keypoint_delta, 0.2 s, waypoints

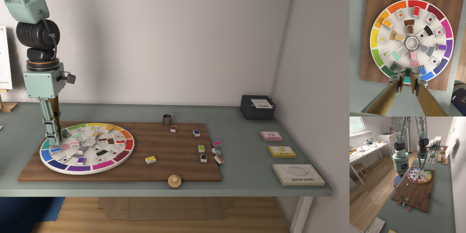R -378 514 839, 0 100 0, 5 0 -100, 18. Base. Camera 566, 2 45 89, 100 -5 0

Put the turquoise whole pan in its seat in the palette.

R500501500499500515501500485 B500500500
